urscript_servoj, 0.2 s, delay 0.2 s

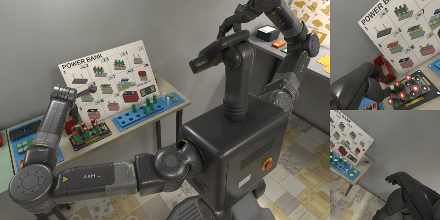R joints 138 68 -69 116 -79 110 -130, 360 -298 339, 0 0 -100, 100 0 0, 96, tips 15 -12 123, 21 106 124, 4 106 125, -13 107 122, -28 104 102. L joints 111 71 -91 104 74 -69 39, 545 364 114, 0 0 -100, -100 -4 0, 10, tips 15 -30 124, 15 -63 125, 7 -45 64, -10 -43 56, -22 -42 51. Torso joints 185. Base. Camera -220 412 761, 62 -40 -67, -56 -83 -2
servoj([2.4045, 1.1787, -1.2009, 2.0193, -1.3795, 1.9197, -2.2639]) # right
rq_move(0) # right
set_thumb([0.015, -0.012, 0.123]) # right
set_index([0.021, 0.106, 0.124]) # right
set_middle([0.004, 0.106, 0.125]) # right
set_ring([-0.013, 0.107, 0.122]) # right
set_little([-0.028, 0.104, 0.102]) # right
servoj([1.9379, 1.2341, -1.5951, 1.8210, 1.2887, -1.1992, 0.6779]) # left
rq_move(229) # left
set_thumb([0.015, -0.030, 0.124]) # left
set_index([0.015, -0.063, 0.125]) # left
set_middle([0.007, -0.045, 0.064]) # left
set_ring([-0.010, -0.043, 0.056]) # left
set_little([-0.022, -0.042, 0.051]) # left
set_torso([0.185])
set_base([0.000, 0.000, 0.0000])

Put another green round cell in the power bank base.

servoj([2.4085, 1.1760, -1.1990, 2.0159, -1.3779, 1.9234, -2.2638]) # right
servoj([1.9932, 1.0641, -1.6119, 1.9083, 1.2536, -1.2895, 0.9140]) # left
rq_move(221) # left
set_thumb([0.015, -0.028, 0.124]) # left
set_index([0.015, -0.066, 0.125]) # left
set_middle([0.006, -0.044, 0.071]) # left
set_ring([-0.010, -0.041, 0.063]) # left
set_little([-0.022, -0.040, 0.056]) # left
set_torso([0.184])
set_base([0.000, 0.000, 0.0001])
